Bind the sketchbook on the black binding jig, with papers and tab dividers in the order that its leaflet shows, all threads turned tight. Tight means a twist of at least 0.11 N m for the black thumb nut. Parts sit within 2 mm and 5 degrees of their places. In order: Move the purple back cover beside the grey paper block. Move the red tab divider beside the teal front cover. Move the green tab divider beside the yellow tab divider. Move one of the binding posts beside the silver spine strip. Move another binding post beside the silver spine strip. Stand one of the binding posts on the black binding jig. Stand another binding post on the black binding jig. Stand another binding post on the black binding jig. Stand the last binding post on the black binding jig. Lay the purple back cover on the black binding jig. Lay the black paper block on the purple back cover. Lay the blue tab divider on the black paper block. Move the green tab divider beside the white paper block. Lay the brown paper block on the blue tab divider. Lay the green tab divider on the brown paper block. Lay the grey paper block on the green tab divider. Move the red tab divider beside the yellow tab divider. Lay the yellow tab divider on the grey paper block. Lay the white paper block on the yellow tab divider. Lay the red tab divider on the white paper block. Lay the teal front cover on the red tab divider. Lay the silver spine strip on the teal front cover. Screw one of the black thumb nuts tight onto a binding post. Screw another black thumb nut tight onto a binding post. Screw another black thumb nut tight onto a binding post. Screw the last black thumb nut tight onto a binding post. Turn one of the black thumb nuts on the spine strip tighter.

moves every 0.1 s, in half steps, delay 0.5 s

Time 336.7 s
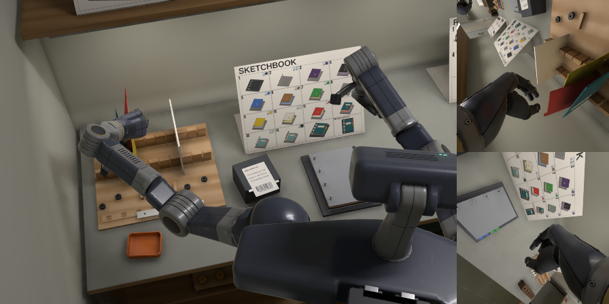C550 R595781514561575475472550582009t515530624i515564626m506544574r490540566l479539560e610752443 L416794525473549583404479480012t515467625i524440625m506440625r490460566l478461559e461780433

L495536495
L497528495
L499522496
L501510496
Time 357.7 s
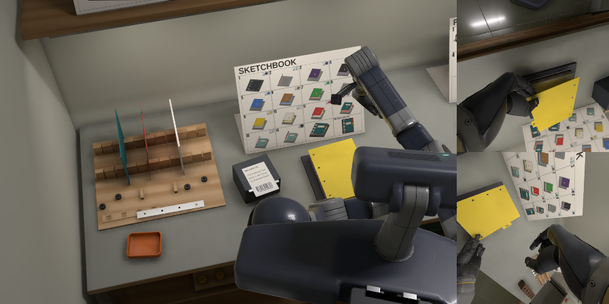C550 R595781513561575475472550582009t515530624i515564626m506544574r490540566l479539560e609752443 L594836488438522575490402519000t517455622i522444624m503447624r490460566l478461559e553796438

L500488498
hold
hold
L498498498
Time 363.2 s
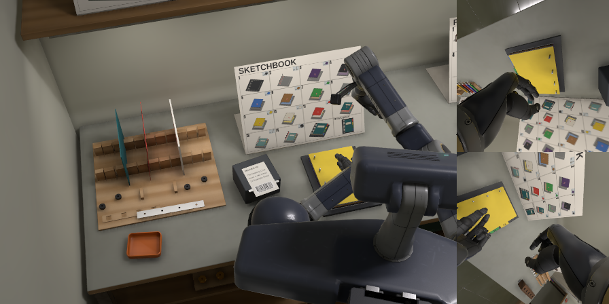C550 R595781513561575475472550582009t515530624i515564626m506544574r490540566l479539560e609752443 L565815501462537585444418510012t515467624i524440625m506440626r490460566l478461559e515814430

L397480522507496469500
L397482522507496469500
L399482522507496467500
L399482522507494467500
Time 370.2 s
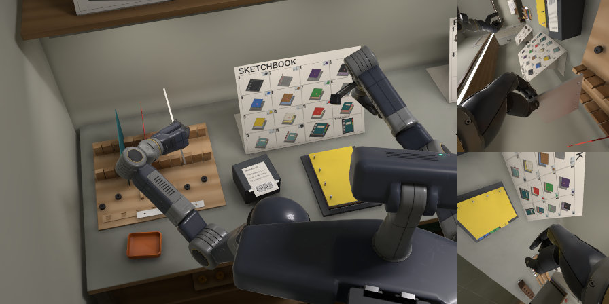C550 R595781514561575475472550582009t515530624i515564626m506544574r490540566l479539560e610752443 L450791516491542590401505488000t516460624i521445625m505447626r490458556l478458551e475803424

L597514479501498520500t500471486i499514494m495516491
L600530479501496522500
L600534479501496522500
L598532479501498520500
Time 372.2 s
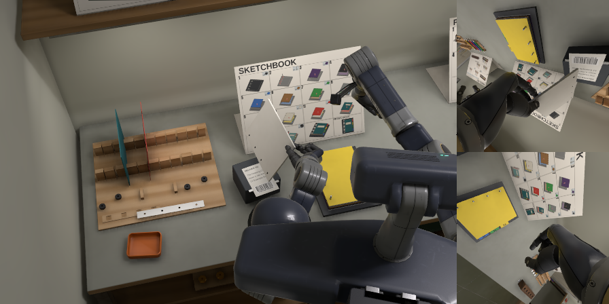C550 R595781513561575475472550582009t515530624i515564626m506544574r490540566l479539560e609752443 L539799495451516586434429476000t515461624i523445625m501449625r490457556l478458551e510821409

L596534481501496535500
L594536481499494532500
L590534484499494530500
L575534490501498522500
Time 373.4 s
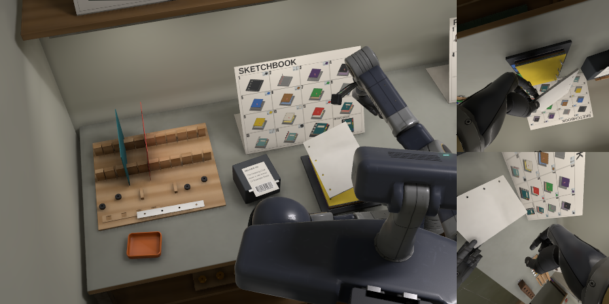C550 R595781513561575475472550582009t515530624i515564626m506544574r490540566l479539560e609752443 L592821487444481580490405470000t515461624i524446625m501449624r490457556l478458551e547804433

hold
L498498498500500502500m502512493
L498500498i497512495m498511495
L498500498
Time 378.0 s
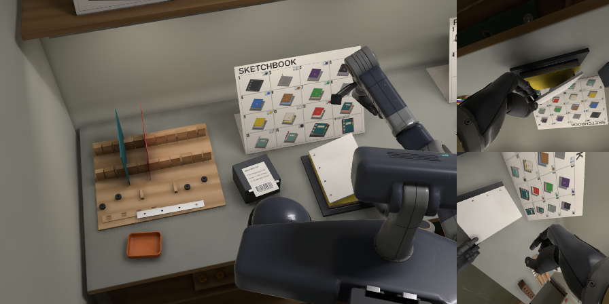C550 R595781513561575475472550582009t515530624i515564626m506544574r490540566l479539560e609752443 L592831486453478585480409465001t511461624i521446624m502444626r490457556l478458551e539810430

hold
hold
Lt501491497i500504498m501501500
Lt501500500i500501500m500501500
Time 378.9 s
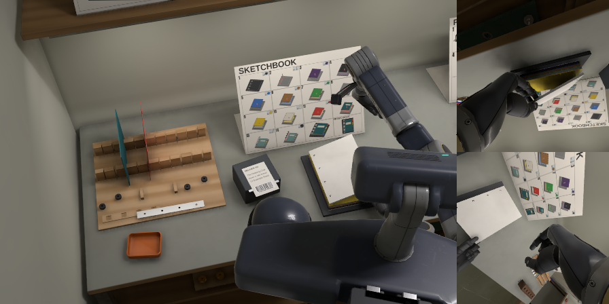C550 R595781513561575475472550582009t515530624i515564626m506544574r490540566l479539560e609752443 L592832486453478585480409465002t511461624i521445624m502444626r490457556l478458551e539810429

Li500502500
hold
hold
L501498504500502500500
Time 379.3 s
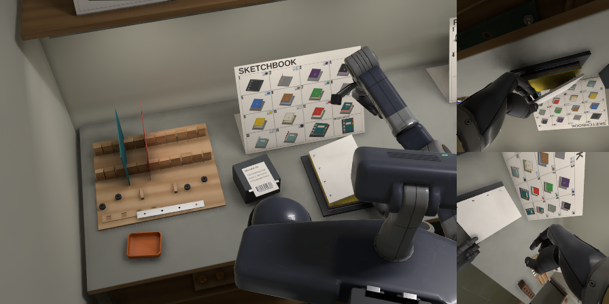C550 R595781513561575475472550582009t515530624i515564626m506544574r490540566l479539560e609752443 L592832486453477585480409465008t511464624i521443624m501441626r490457556l478458551e539810429

L505498517500506500500m500501500
L519498523500512500500
L539498520500518500500
L545486511500520500500
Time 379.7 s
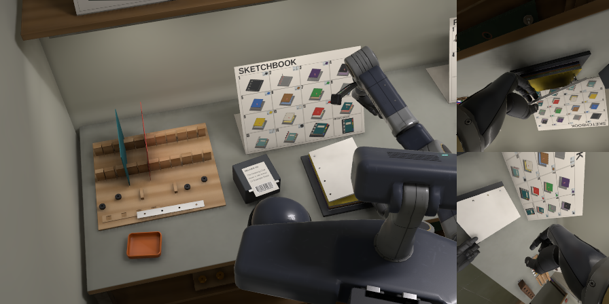C550 R595781513561575475472550582009t515530624i515564626m506544574r490540566l479539560e609752443 L592832486453477585480409465008t511465624i521444624m501440626r490457556l478458551e539810429

L534466501500516500500
L515442494500510498500
L493424491t501502500i501499501m502499501r500501502l500501501
L464424494499500494500t503502500i502497501m502499500r500502506l501502505
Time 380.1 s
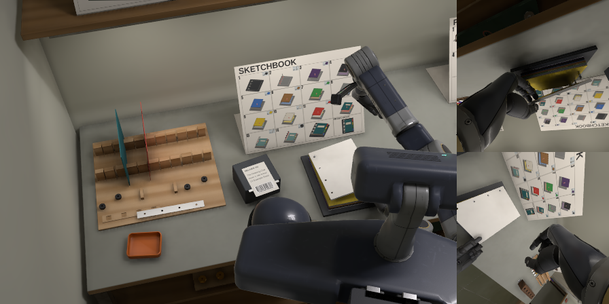C550 R595781513561575475472550582009t515530624i515564626m506544574r490540566l479539560e609752443 L596832490459477588478409466008t511465624i521444624m501440626r490457556l478458551e540809431

L435434504498500488500i502497501m503499500r500501504l500501504
L416444509496500485500t503500500i502497500r500503504l500501503
L409448512497500483500t502500500i501498500m502500499r500502504l500500502
L409450512499498484500m502500499e433522477
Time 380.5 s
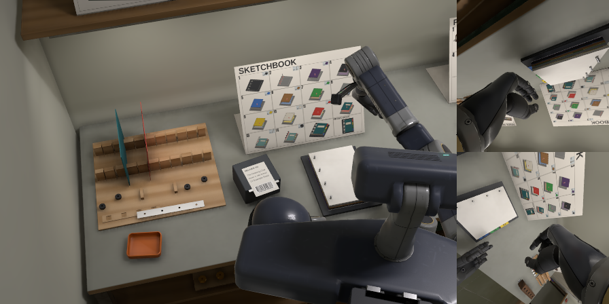C550 R595781513561575475472550582009t515530624i515564626m506544574r490540566l479539560e609752443 L602823491468478592474409469008t511465624i521444624m501441626r490457556l478458551e539808433

L409452512499498484500m502500500l501500502e440518472
L409452512497498483500r500499502
L409452512497498483500l500500502
L409452512497500483500l500500502
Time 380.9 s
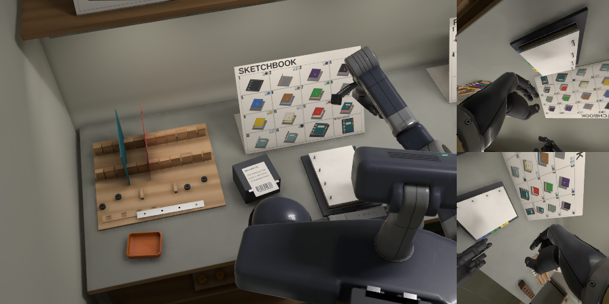C550 R595781513561575475472550582009t515530624i515564626m506544574r490540566l479539560e609752443 L587809492466484593465411472012t514467624i523441625m504440626r490460561l478460555e524813430

L409450512497500483500
L409450512497498483500
L409452512497498483500l501501501
L409456512497500483500
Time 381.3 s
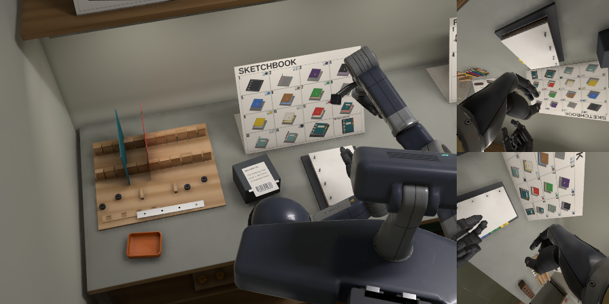C550 R595781513561575475472550582009t515530624i515564626m506544574r490540566l479539560e609752443 L567799495464491593454415474012t515467624i524440625m506440625r490460565l479460557e512817423

L407458512497500481500
L403464511495500481500
L401474511495500481500
L399484508495498479500
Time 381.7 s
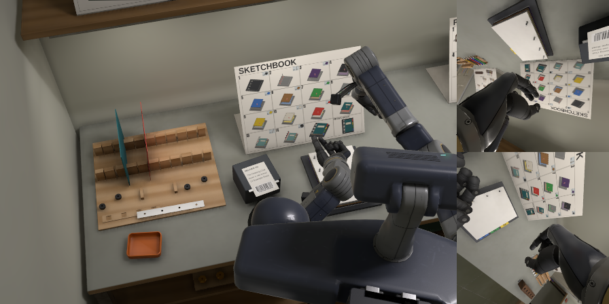C550 R595781513561575475472550582009t515530624i515564626m506544574r490540566l479539560e609752443 L546789499463499593443422476012t515467624i524440625m506440625r490460566l478460559e506819417

L400492506496498477500
L400502504496500477500
L400510504494500477500
L400516504494500475500
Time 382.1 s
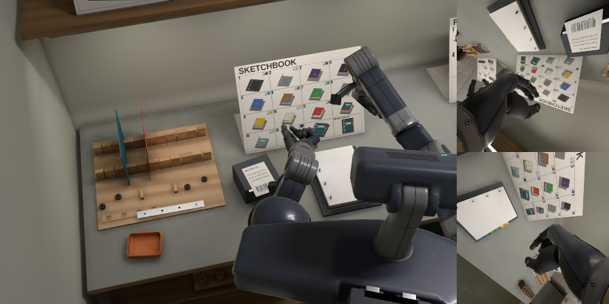C550 R595781513561575475472550582009t515530624i515564626m506544574r490540566l479539560e609752443 L525781502464507593432430479012t515467624i524440625m506440625r490460566l479461560e500818417

L400520502496500475500
L400520502496500477500
L400520502494500477500
L400520502494500477500
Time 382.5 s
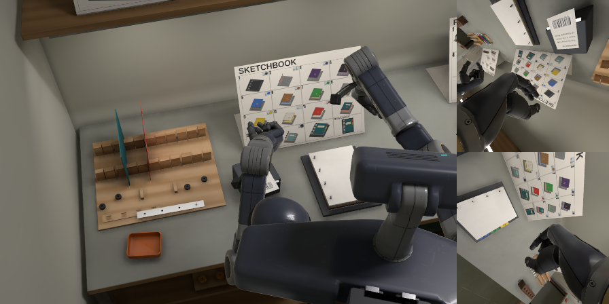C550 R595781513561575475472550582009t515530624i515564626m506544574r490540566l479539560e609752443 L502781504466517592421442481012t515467624i524440625m506440625r490460566l479461560e495817414

L400518502494500477500
L400518502494500477500e452474511
L398520502496500477500
L398520502496498477500
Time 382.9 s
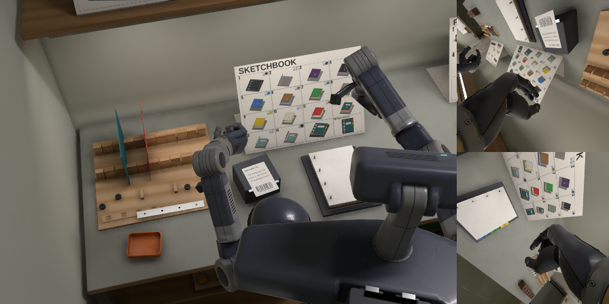C550 R595781513561575475472550582009t515530624i515564626m506544574r490540566l479539560e609752443 L480786505470527592411457484012t515467624i524440625m506440625r490460566l479461560e490816413

L400518504494498477500
L400520502494500477500
L402522503494500477500
L417526511495498481500
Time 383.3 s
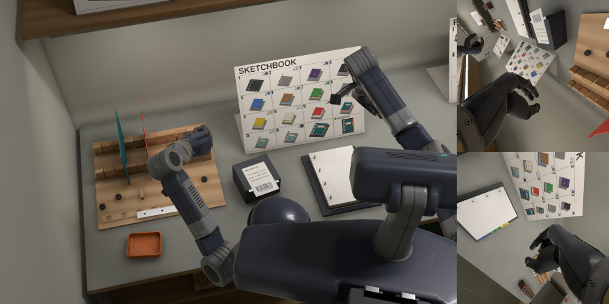C550 R595781514561575475472550582009t515530624i515564626m506544574r490540566l479539560e609752443 L457791506477537590405473486012t515467624i524440625m506440625r490460566l479461560e480810416

L443532525498498489500
L471532532499500496500
L489526531
L497516520
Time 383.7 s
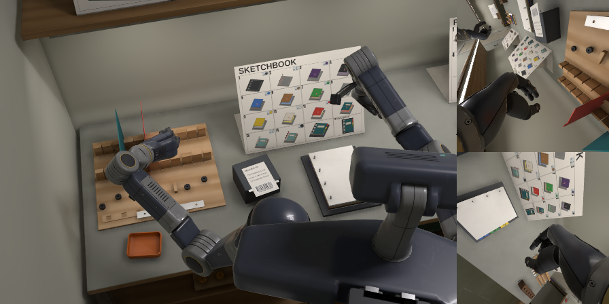C550 R595781514561575475472550582009t515530624i515564626m506544574r490540566l479539560e610752443 L435796508484544588401491487012t515467624i524440625m506440625r490460566l479461560e468799420

L501506506
hold
hold
hold
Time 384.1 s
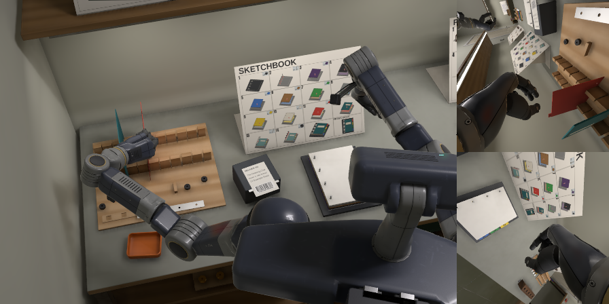C550 R595781514561575475472550582009t515530624i515564626m506544574r490540566l479539560e610752443 L424803513488547588401499487012t515467624i524440625m506440625r490460566l479461560e463791425

hold
hold
hold
L505496497
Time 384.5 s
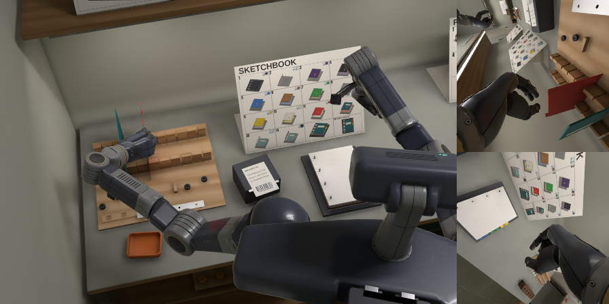C550 R595781513561575475472550582009t515530624i515564626m506544574r490540566l479539560e610752443 L423804515488547588401498487012t515467624i524440625m506440625r490460566l479461560e463790426

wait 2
L503498496
hold
L503500496
L504508499
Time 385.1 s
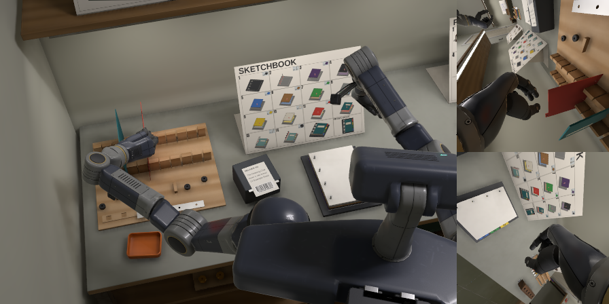C550 R595781514561575475472550582009t515530624i515564626m506544574r490540566l479539560e610752443 L424804515488547587401498487012t515467624i524440625m506440625r490460566l479461560e463791425

L508516501500500502500
L510528502499500504500
L508536499499500506500
L504538499
L500534498
L499530496
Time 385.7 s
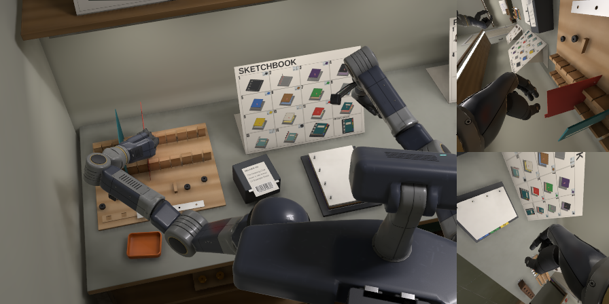C550 R595781514561575475472550582009t515530624i515564626m506544574r490540566l479539560e610752443 L425807516487547587401498487012t515467624i524440625m506440625r490460566l479461560e464792425

L501524496
L501512496
hold
hold
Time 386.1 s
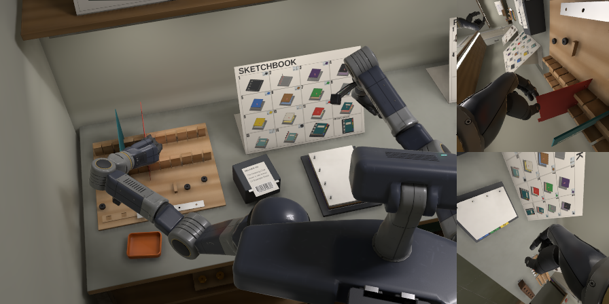C550 R595781514561575475472550582009t515530624i515564626m506544574r490540566l479539560e610752443 L425815516486547587401495487012t515467624i524440625m506440625r490460566l479461560e465794425

hold
Lt503483496i497512495m498508498
hold
Li498512494
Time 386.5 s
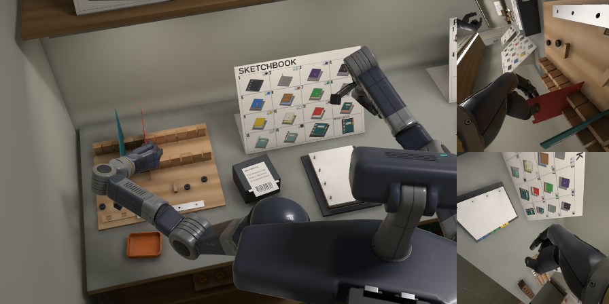C550 R595781514561575475472550582009t515530624i515564626m506544574r490540566l479539560e610752443 L425819516486547587401495487012t515467624i524440625m506440625r490460566l479461560e465794425

Lt502485495i499512494m499504499
Lt503478490m499506498
Lt504474487m500508497
Lt504472485i498512494m501510496
Lt504471484m502511495
Lm502512494
hold
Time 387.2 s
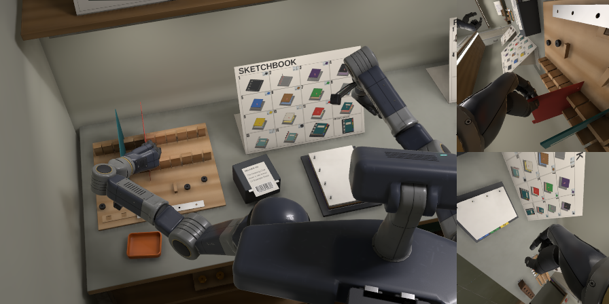C550 R595781514561575475472550582009t515530624i515564626m506544574r490540566l479539560e610752443 L425818516486547587401495487000t516458623i522446622m504446625r490460566l479461560e465794425

hold
L502482498
L503464496
L503442496
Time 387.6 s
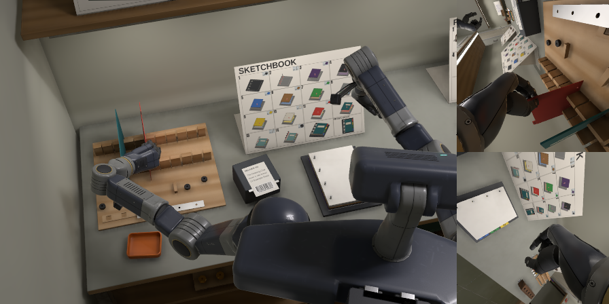C550 R595781514561575475472550582009t515530624i515564626m506544574r490540566l479539560e610752443 L425818516486547587401495487000t516456623i521445622m504446625r490460566l479461560e465794425

L503426494
L504410488e484482497
L505402481
L506398475
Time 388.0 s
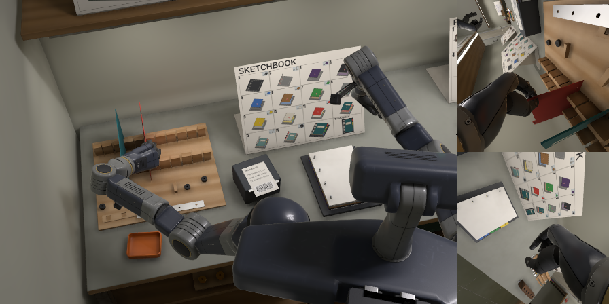C550 R595781514561575475472550582009t515530624i515564626m506544574r490540566l479539560e610752443 L425816516486547587401495487000t517456623i521445622m507446625r490460566l479461560e465794425

L508398473
L527412472
L551432474500502502500
L576472480499502504500
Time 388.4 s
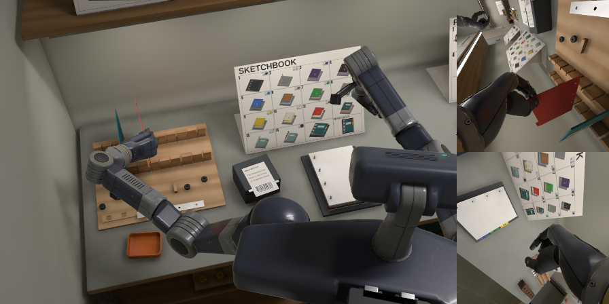C550 R595781514561575475472550582009t515530624i515564626m506544574r490540566l479539560e610752443 L425799514486547587401495487000t517456622i521444623m506446625r490460566l479461560e463791424

L593508486499500506500
L603528488499500506500
L603528488499502506500
L601526488499502506500
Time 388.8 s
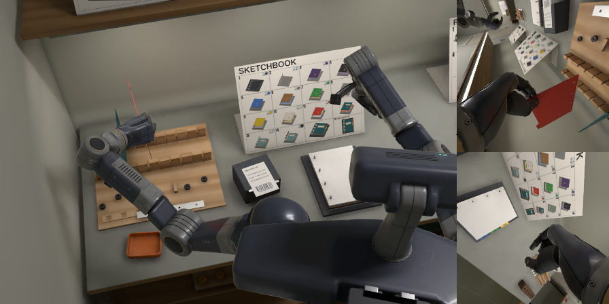C550 R595781513561575475472550582009t515530624i515564626m506544574r490540566l479539560e610752443 L429780509486547587401495487000t517456622i520444623m506447625r490460566l479461560e462790424

L601526486499500506500e550548476
L603528486499500508500
L603526488498502510500
L603526488497502516500
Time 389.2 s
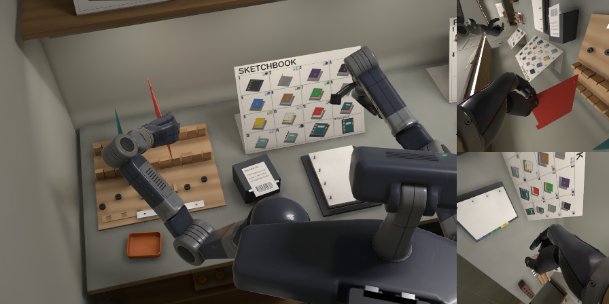C550 R595781514561575475472550582009t515530624i515564626m506544574r490540566l479539560e610752443 L450782506484548586401490487000t517455622i520444623m506447625r490460566l479461560e473803421

L603526486497502520500
L603526486494502523500
L603528488494502527500
L605528488493500529500
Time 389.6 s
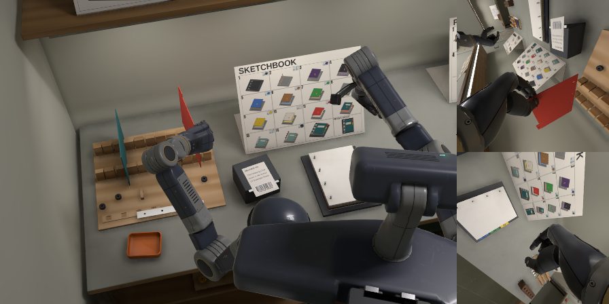C550 R595781513561575475472550582009t515530624i515564626m506544574r490540566l479539560e609752443 L472788503481548586402484487000t517455622i520444623m506447625r490460566l479461560e485813416

L605526486493500529500
L603526486493502531500
L601526486493502531500
L603526486495500530500
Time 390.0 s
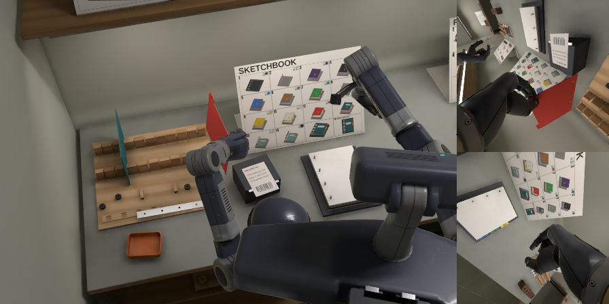C550 R595781513561575475472550582009t515530624i515564626m506544574r490540566l479539560e609752443 L494794501474547584406468489000t517455622i520444623m506447625r490460566l479461560e495818412

L603528488495500532500
L603528488493500531500
L603528488493500531500
L601528488493502531500
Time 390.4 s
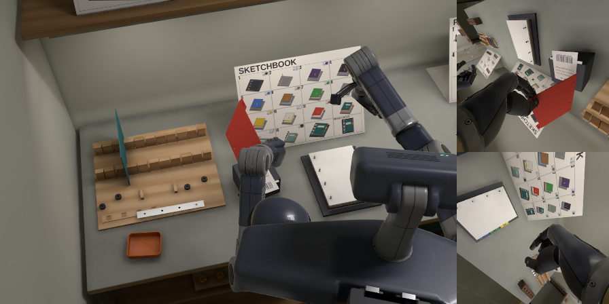C550 R595781513561575475472550582009t515530624i515564626m506544574r490540566l479539560e609752443 L517800498464544582416446492000t517455622i520444623m506447625r490460566l479461560e501819412

L601528486493502529500
L603528486493502529500
L603528486493502529500
L597528487493500529500
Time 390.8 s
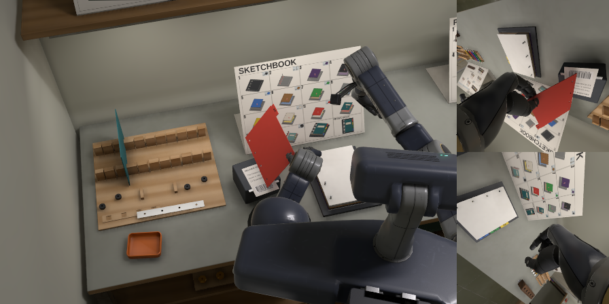C550 R595781513561575475472550582009t515530624i515564626m506544574r490540566l479539560e609752443 L539807496454538580431428495000t517455622i520444623m506447625r490460566l479461560e506817422

L591526486494500527500
L577522486494502523500
L563520486495502517500
L551518488497502516500
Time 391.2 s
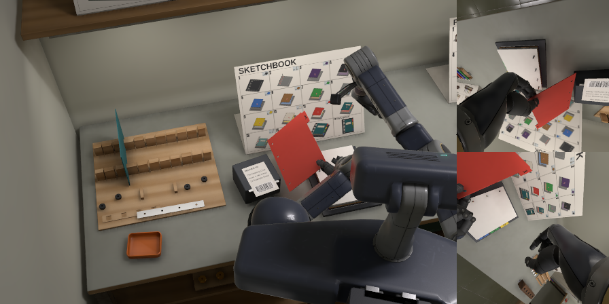C550 R595781514561575475472550582009t515530624i515564626m506544574r490540566l479539560e609752443 L561813493446530579450413499000t518455622i520444623m506447625r490460566l479461560e519810437

L543516487498502514500
L539516486496502512500
L538514488496500512500
L534512489498500512500
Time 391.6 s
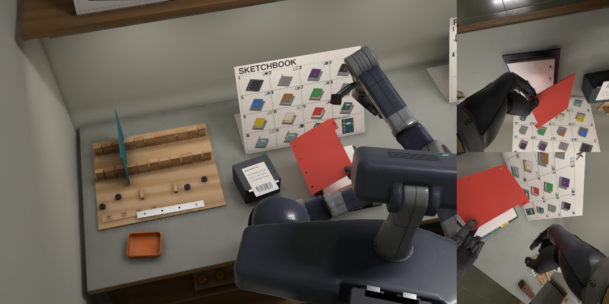C550 R595781514561575475472550582009t515530624i515564626m506544574r490540566l479539560e609752443 L580818491441522578469405503000t518455622i520444623m506447625r490460566l479461560e535802442

L528510492499502508500
L515506494
hold
L498498498500500500500
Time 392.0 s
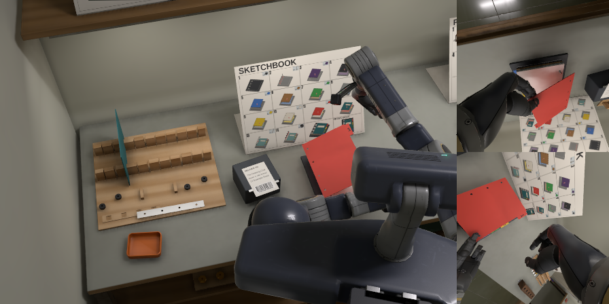C550 R595781513561575475472550582009t515530624i515564626m506544574r490540566l479539560e609752443 L589822488439517578479402506000t518456622i520444623m506447625r490460566l479461560e546798441

hold
hold
hold
hold
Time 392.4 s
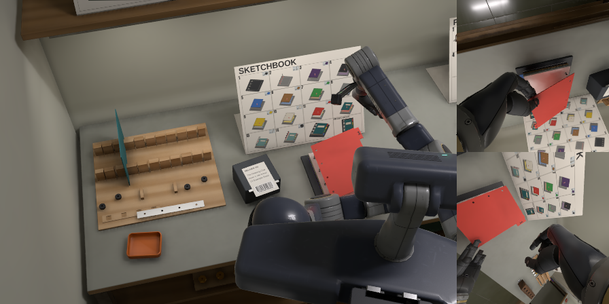C550 R595781513561575475472550582009t515530624i515564626m506544574r490540566l479539560e609752443 L594824487439515578484401506000t518456622i520444623m506447625r490460566l479461560e550796440

L496500499
hold
hold
hold
L498510500497500504500
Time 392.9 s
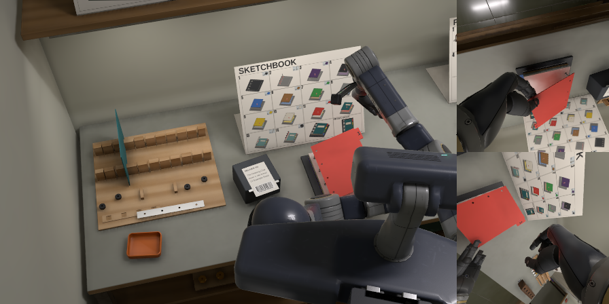C550 R595781513561575475472550582009t515530624i515564626m506544574r490540566l479539560e609752443 L594824487439515578484401507000t518456622i520444623m506447625r490460566l479461560e550796440

L496520501495500507500
L496524501494502509500
L498522500495502507500
L498514500
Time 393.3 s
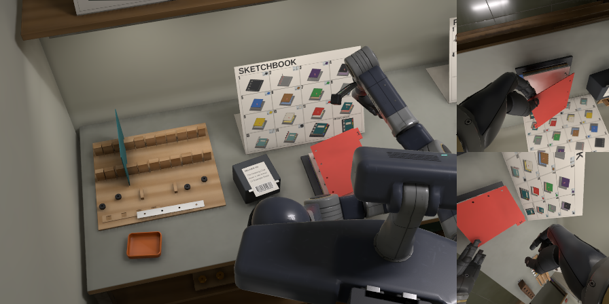C550 R595781513561575475472550582009t515530624i515564626m506544574r490540566l479539560e609752443 L594824487439515578484401507000t518456622i520444623m506447625r490460566l479461560e550796440

hold
hold
hold
hold
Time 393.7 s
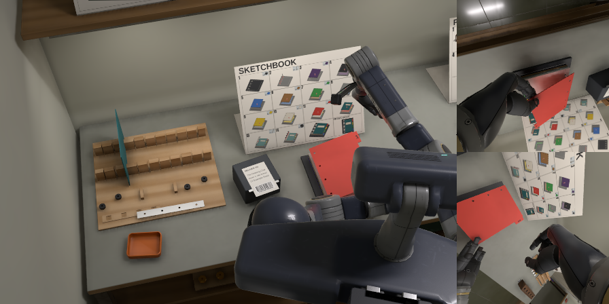C550 R595781513561575475472550582009t515530624i515564626m506544574r490540566l479539560e609752443 L593829488439514578490401511000t518456622i520444623m506447625r490460566l479461560e551796440

L500498498500500502500
hold
hold
hold
L501500496
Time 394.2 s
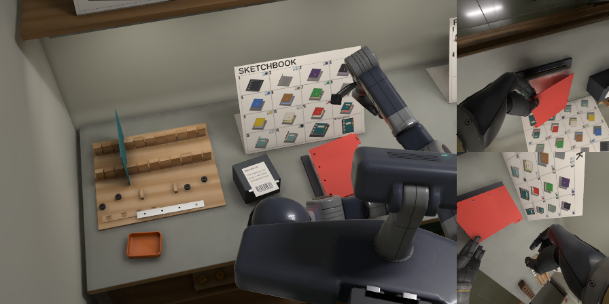C550 R595781513561575475472550582009t515530624i515564626m506544574r490540566l479539560e609752443 L593830488439515578490401511000t518456622i520444623m506447625r490460566l479461560e551796440

L503500496
hold
hold
L500502498
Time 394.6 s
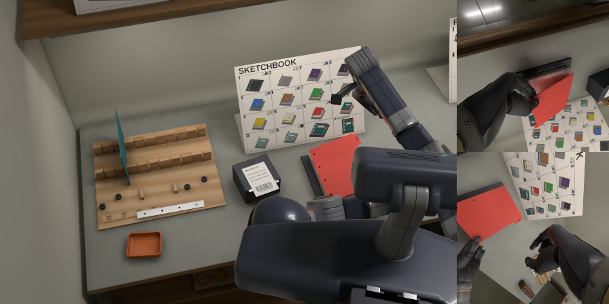C550 R595781513561575475472550582009t515530624i515564626m506544574r490540566l479539560e609752443 L593830488438514578491401511000t518456622i520444623m506447625r490460566l479461560e551796439

L500506498
L498508498
L498508498
L498508498
